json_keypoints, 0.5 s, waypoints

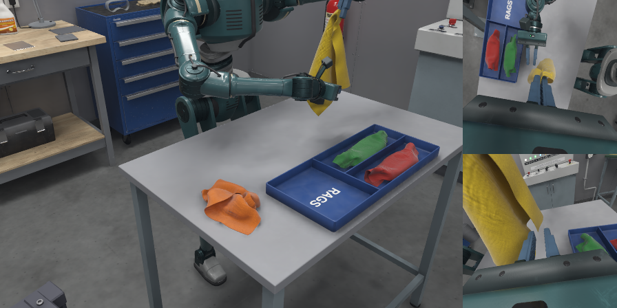R 477 47 177, -11 95 -30, 99 11 -2, 18. L 443 92 398, 0 -35 -94, -100 1 -1, 2. Base. Camera 1201 -1049 665, -65 58 -49, 67 74 -2
{"right": {"points": [490.6, -67.1, 212.6, 457.9, 44.4, 177.0, 495.9, 48.7, 176.3]}, "left": {"points": [442.7, 134.2, 511.0, 432.1, 92.6, 398.4, 454.1, 92.4, 398.6]}, "base": [0.0, 0.0, 0.000]}

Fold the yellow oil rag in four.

{"right": {"points": [487.7, -61.9, 211.3, 455.3, 49.7, 175.6, 493.3, 54.0, 175.0]}, "left": {"points": [442.6, 134.3, 511.0, 433.0, 92.6, 398.5, 453.0, 92.4, 398.6]}, "base": [-0.1, -0.2, 0.000]}
